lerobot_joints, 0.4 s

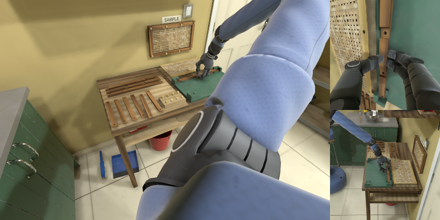R joints 26 123 -75 92 -20 18 -58, 315 -1086 45, 34 -23 -91, -73 55 -41, 6, tips 0 -15 175, 15 14 177, -15 13 177. Torso joints 559. Base. Head -63 42. Camera 89 -85 582, 34 -66 -67, -89 -45 0
{"j1.pos": 26.5, "j2.pos": 123.3, "j3.pos": -75.4, "j4.pos": 91.9, "j5.pos": -20.4, "j6.pos": 17.7, "j7.pos": -58.4, "grip.pos": 4, "thumb_x.pos": 0.0, "thumb_y.pos": -14.7, "thumb_z.pos": 175.4, "index_x.pos": 15.2, "index_y.pos": 13.6, "index_z.pos": 177.5, "middle_x.pos": -15.2, "middle_y.pos": 13.4, "middle_z.pos": 177.2, "t1.pos": 559.4, "forward.pos": 0.0, "left.pos": 0.0, "turn_left.pos": 0.0, "pan.pos": -62.9, "tilt.pos": 41.8}

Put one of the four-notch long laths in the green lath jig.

{"j1.pos": 26.4, "j2.pos": 123.4, "j3.pos": -75.3, "j4.pos": 91.9, "j5.pos": -20.4, "j6.pos": 17.7, "j7.pos": -58.3, "grip.pos": 5, "thumb_x.pos": 0.0, "thumb_y.pos": -16.7, "thumb_z.pos": 175.4, "index_x.pos": 15.2, "index_y.pos": 14.8, "index_z.pos": 177.6, "middle_x.pos": -15.2, "middle_y.pos": 14.6, "middle_z.pos": 177.3, "t1.pos": 559.4, "forward.pos": 0.0, "left.pos": 0.0, "turn_left.pos": 0.0, "pan.pos": -62.9, "tilt.pos": 41.8}
